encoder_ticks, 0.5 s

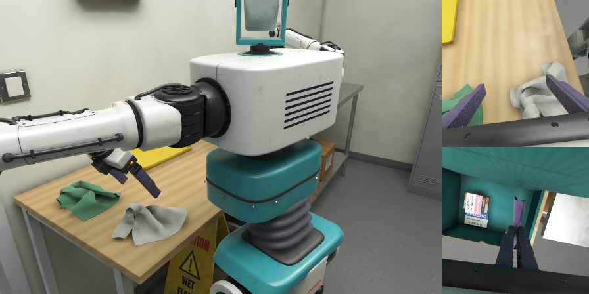R joints 97 67 -80 59 84 -106 -25, 470 -582 212, 0 1 -100, 28 -96 -1, 7. L joints 95 83 -109 134 98 -52 -33, 334 192 97, 11 -52 -85, -98 -21 0, 125. Torso joints 399. Base. Camera -396 549 536, 68 -63 -38, -68 -73 -1
3153,2811,1133,2717,3007,847,1763,7,3132,2987,810,3573,3162,1459,1676,125,399,0,0,2048

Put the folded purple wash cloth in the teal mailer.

3075,2824,1130,2707,3015,931,1743,8,3132,2987,810,3573,3163,1459,1676,125,399,0,0,2048
